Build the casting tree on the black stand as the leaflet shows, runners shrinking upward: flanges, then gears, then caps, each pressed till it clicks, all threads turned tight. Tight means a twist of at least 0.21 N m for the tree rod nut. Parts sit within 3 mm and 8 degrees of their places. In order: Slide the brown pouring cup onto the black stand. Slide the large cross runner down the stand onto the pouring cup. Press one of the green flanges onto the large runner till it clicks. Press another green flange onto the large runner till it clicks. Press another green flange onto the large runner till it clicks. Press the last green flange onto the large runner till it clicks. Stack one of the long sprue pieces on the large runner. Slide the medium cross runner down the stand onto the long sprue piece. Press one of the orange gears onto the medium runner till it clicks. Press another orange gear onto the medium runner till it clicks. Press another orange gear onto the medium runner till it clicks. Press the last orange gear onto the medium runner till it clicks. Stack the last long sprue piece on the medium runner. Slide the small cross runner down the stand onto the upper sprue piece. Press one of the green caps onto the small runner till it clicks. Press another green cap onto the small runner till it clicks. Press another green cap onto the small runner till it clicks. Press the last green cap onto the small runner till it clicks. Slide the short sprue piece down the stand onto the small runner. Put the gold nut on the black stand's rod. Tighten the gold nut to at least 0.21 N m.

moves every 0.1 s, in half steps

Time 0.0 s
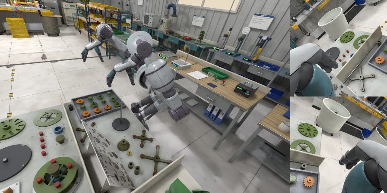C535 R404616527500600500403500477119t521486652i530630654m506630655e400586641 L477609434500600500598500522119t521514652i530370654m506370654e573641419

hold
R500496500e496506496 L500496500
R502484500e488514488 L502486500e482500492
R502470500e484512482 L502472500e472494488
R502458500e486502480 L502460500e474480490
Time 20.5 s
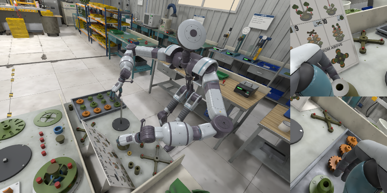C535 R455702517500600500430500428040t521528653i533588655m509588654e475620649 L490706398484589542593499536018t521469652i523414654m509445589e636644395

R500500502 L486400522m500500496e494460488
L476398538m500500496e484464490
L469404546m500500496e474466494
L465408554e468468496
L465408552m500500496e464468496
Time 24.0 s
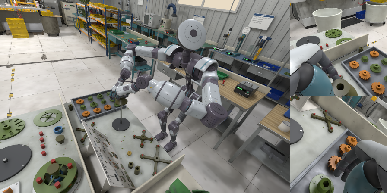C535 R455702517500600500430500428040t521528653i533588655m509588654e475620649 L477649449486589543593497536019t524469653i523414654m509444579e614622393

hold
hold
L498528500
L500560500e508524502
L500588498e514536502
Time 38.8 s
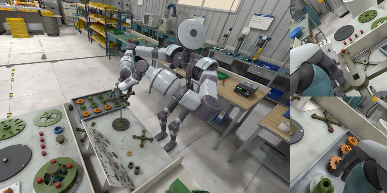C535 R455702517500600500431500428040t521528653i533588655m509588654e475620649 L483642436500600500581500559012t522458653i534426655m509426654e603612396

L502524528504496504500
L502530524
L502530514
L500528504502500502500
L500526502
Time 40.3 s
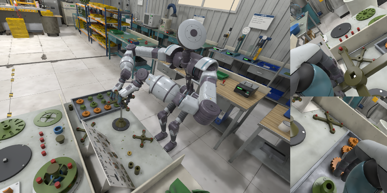C535 R458703515500600500431500428040t521528653i533588655m509588654e474622646 L484657441496600503580502560012t521459653i534427654m509426653e604621396

R504552486 L500618498e510548504
R496552496 L498614498e512548504
R498534500 L500594500t502486494i498509497m500504499e508544506
R502516504 L504590502t502487495i498508498e508544508
L504590500t502488496e508544508
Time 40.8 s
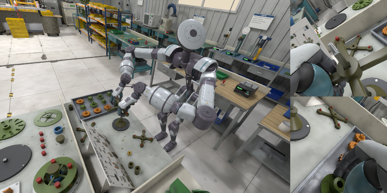C535 R458712513500600500431500428040t521528653i533589655m509588654e473626643 L484684440498600503580500560000t523445649i533433653m509435650e606633398

L502590498t501491497i499507498m500502500e508542508
L500568498t499511504i501496502m500493504
L498530500500500500500
Lt498512504
Lt499506502
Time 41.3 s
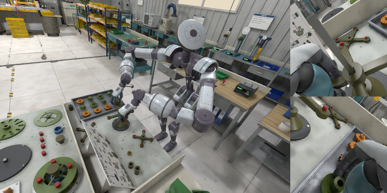C535 R458712513500600500431500428040t521528653i533588655m509588654e473626643 L484697440498600502580500560006t521455653i533429655m509429654e607639399

R500500500i501500499 Lt500501501
L500502500
Lt500498499
Lt500498499
Ri500500501 Li500500499
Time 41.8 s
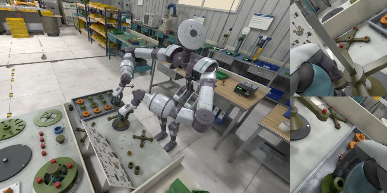C535 R458712513500600500431500428040t521528653i534588654m509588654e473626643 L484697440498600502580500560008t521457654i534429655m509429654e607639399

L500508500t500498499
L500522500500498500500
R500500500 L502532500t501498499
Ri499500500 L502534500500498500500
L502532500500498500500
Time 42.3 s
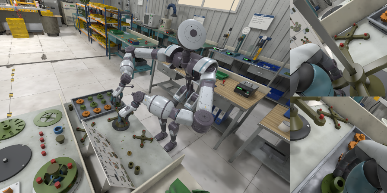C535 R458712513500600500431500428040t521528653i534588655m509588654e473626643 L484702440498600502579500561006t522455653i534428654m509429654e607642400

L500530502
L500524500
L500520500e500504502
L500514500t499499500
hold
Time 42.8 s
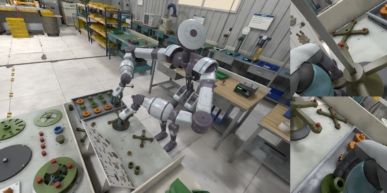C535 R458712513500600500431500428040t521528653i533588655m509588654e474626644 L484708440498600502579500561006t522455653i534428654m509429654e608644400

hold
hold
Rt500502500i500497500m500498500 Lt500503501i500498501m500497500
R500498500t500506500i500494500m500495500 Lt500508501i500493501m500493500
R500500500t500509500i500490500m500491500 Lt500512500i500488500m500490500
Rt500499500i500489500m500490500 Lt500512500i500488500m500489500
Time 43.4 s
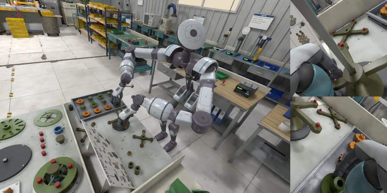C535 R458712513500600500431500428030t521532653i533583655m509583654e474626644 L484708440498600502579500561018t521461654i534422655m509423654e608645400

Ri500494500m500496500 Lt500512499i500489499m500489500
Rt500501500i500499499m500501500 Lt500508500i500493500m500492500
Rt501515497i499496498m500497498
R500496500t502525495i499491497m499492497 L500498500
R502470498t502520495i499491497m499492497 L500492500
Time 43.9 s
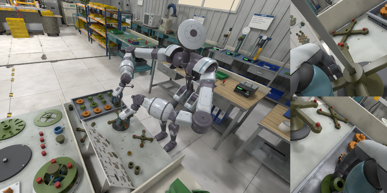C535 R458712513500600500431500428023t521535653i533578654m509579654e474626643 L484708440498600502579500561041t521473653i534411655m509411654e608645400

R506442492t502518495i499489497 L500482500
R524424470t503520494i498487496m500491496 L500474500
R545430445e477484454 L502466500
R563444423t503523493i497485495m500489496e469494424 L504454494
R573462413t504526492i497484495m499488496e467502404 L510444482
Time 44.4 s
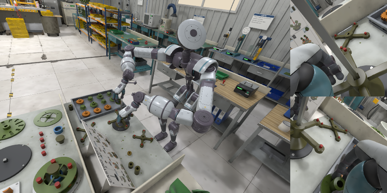C535 R466697504500600500431500428022t521536653i534578654m509578653e470622636 L484701440498600502579500561042t521473653i534411655m509411654e608642399

R577470409t504529490i497482494m499486495e467504398 L519446458496502498500
R577470409e471506390 L529458432490506494500e538460478
R579470411e477506388 L535478412486508492500e548462477
R579470411t505530490e481504384 L537498402484508490500e552472481
R577472411e487502380 L539512400484510490500e554478483
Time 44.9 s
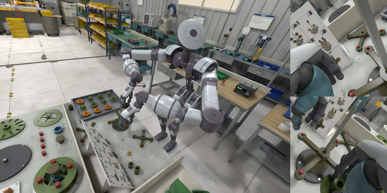C535 R485689481500600500431500428021t520536653i534577654m509577654e463624609 L492693423503600494582501557042t521473653i534411655m509411654e617633394

R573472409e492500376 L537514400484510490500e552480485
R561474401e498498374 L537510398484510492500e552480487
R543476393e504496376 L539510400482510492500e550484489
R513480388e509494388 L539512398482510490500e548484489
R483486388e513494402 L539512400482510490500e544486491
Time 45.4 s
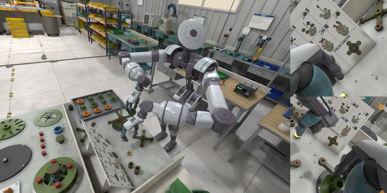C535 R498683456500600500431500428021t520536653i534577654m509577654e464623579 L502695397510597479587502550042t521473653i534411655m509411654e630629391

R453494395e513496424 L537512400484510490500e542488493
R437500405e513498440 L537512400484510492500e542488493
R435500425e509498456 L537510400482510492500e538488496
R447502445e508500470 L539510400482510492500e536490496
R468500470 L539510400482510492500e532492498
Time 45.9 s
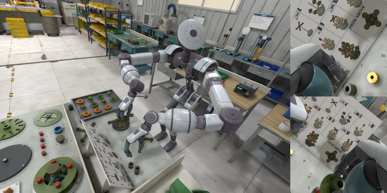C535 R485683434500600501431501428021t520536653i534577654m509577654e467622563 L512698371515592464591501541042t521473653i534411655m509411654e640626390

R486500490 L537510404484510492500
L531510420486508492500
L525508438488506494500
L514504466
hold
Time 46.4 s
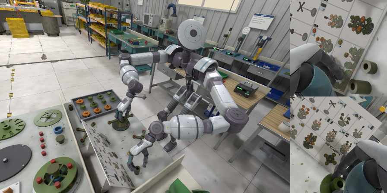C535 R483683433500600500431500428021t520536653i534577654m509577654e467622563 L520700352518587453593500536042t521473653i534411655m509411654e645625390

hold
hold
R514512500498500500500 L500500500
R528526500
R536538500498500500500
R530536498498500500500t506530490
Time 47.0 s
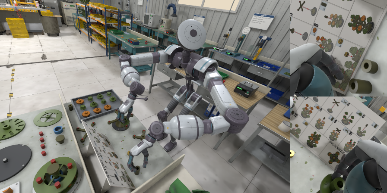C535 R487687433500600499431499428021t520536653i534577654m509577654e467625562 L520700352518587453593500536042t521473653i534411655m509411654e645625390

R518534500
R506526500
R502524500e502508500
R500518500e502506498
R500512500e500502500
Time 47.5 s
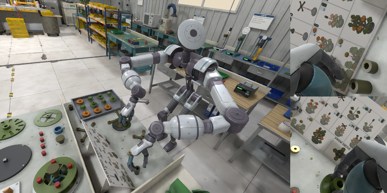C535 R490694433500600498431499428021t521536653i534577655m509577654e468629561 L519700352518587453593500536042t521473653i534411655m509411654e645625390

hold
hold
hold
hold
R500510500
R500518500
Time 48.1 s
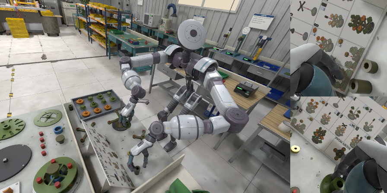C535 R490694433500600498431499428021t521536653i534577655m509577654e468629561 L520700352518587453593500536042t521473653i534411655m509411654e645625390

R498526500
R498532500
R496532500t504531490i497485495m499488495
R494528500
R494518500
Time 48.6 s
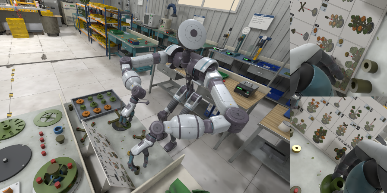C535 R491695433500600498431499428021t520536653i533577655m508576654e468630561 L520699353517587453593500536042t521473653i534411655m509411654e645625390

R494504500
R496492500e498492502
R496482502e498486500
R498482502e498486502
hold
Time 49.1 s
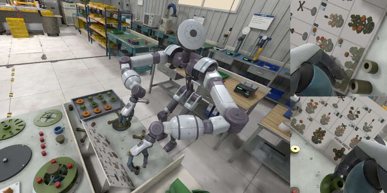C535 R490693433500600499431499428021t520536653i533578655m508577654e468629561 L519700352518587453593500536042t521473653i534411655m509411654e645625390

hold
Rt504529489
hold
R500498500t502515496i499492498m500494497
R500510500t500500501i500500501m500500501
R500512500t500499500i500501500m500501500
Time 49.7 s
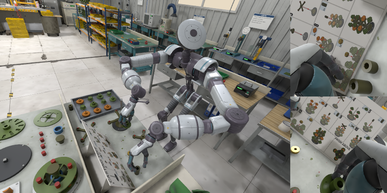C535 R490694433500600498431499428023t520535654i534579656m508578655e468629562 L520700352518587453593500536042t521473653i534411655m509411654e645625390

hold
R498486502t500500499i500501499m500501499
R500456502t500499500
R508436522500496500500t500496500i499505500m500505500e488464520
R525442556500486500500t500493500i499509499m500509500e481464552
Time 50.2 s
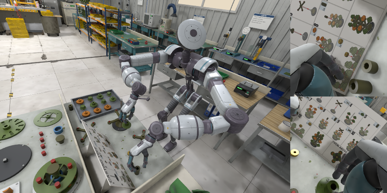C535 R491686435500600498432499427030t520532653i533582655m508581654e467626563 L519700352518587453593500536042t521473653i534411655m509411654e645625390

R535464592500478500500t501494500i500508500m501508500e477476584
R537484610500474500500t501497500i501504500m501505500e479488604
R523500616502476498500e483496616
R501512618502478498500e490496628
R479522616502480498500e496498636
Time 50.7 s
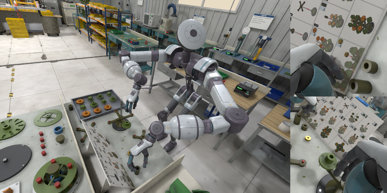C535 R496683459499600498446498416040t521527653i534588655m509588654e463622588 L520700352518587453593500536042t521473653i534411655m509411654e645625390

R459528613502482498500e504496640
R449532609502484498500e512496636
R443532607502484498500e518492636
R439532603502482498500e524490630
R433526599502480498500e530486624
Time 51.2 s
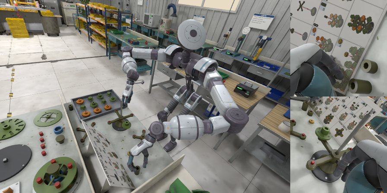C535 R483691489500600499462499408040t521527653i534588655m509588654e465621622 L520700352518587453593500536042t521473653i534411655m509411654e645625390

R429524597500476500500e535484614
R425524595500472500500e535478602
R421524589500468500500
R417518583502466500500
R415518579502464500500
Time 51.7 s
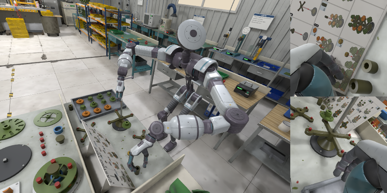C535 R466696510500600499484499401040t521527653i534588655m509588654e474616647 L520700352518587453593500536042t521473653i534411655m509411654e645625390

R413518577502464498500
R413518577502462498500
R413518577502460500500e510502518
R417518573502462500500e506502510
R429514561502468500500
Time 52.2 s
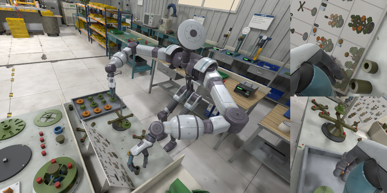C535 R442700530500600499520499402040t521527653i534588655m509588654e478617654 L520700352518587453593500536042t521473653i534411655m509411654e645625390

R451510543502478500500
R476506522502488500500
hold
hold
hold
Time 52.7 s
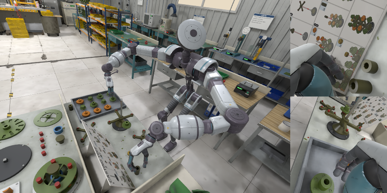C535 R438701535500600500527500404040t521527653i534588655m509588654e478618654 L520700352518587453593500536042t521473653i534411655m509411654e645625390

R522510494
R542520487
R538538490
R516548496
R500548500
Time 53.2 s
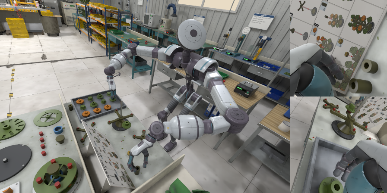C535 R444709533500600500527500404040t521527653i534588655m509588654e478620654 L520700352518587453593500536042t521473653i534411655m509411654e645625390

R498536500e496506492
R500518500
R500506500
hold
hold
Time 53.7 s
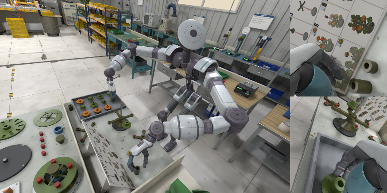C535 R444712533500600500527500404040t521527653i534588655m509588654e477621653 L520700352518587453593500536042t521473653i534411655m509411654e645625390

hold
Rt500505500i500496500m500497500
R500498500t500508500i500492500m500494500
Rt500511500i500489500m500491500
R500500500t500510500i500494500m500490500
Rt500503500i500494500m500496500
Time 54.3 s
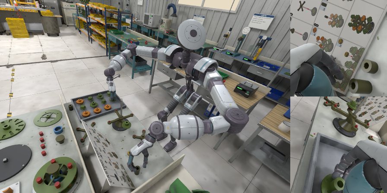C535 R443712533500600500527500404024t521536654i534580655m509580655e477621653 L520700352518587453593500536042t521473653i534411655m509411654e645625390

R500498500t501504499i499496499m500499499
R500472498t502516495i498490497m500494497
R500444490t503528490i497486495m499488495
R500428460t503531488i498484494m499487494
R501434428t503531489i498483494m499486494
